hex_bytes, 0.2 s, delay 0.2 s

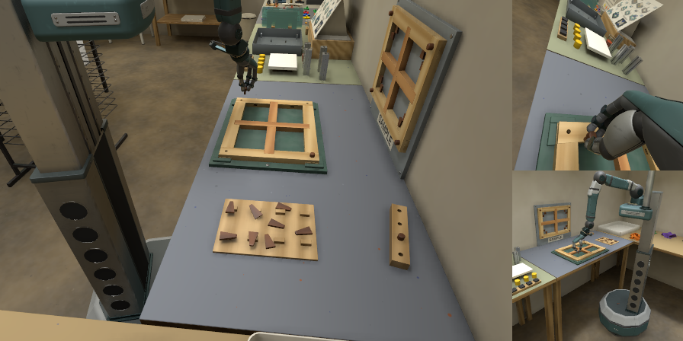R -36 472 1114, -11 99 -3, 67 10 73, 6, tips 14 36 124, 23 58 126, 6 56 125. Base. Camera 1366, 1 62 79, 100 -1 0

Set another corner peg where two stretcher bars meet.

8167FF81D800800800FFF800800800800800800800800800800800800
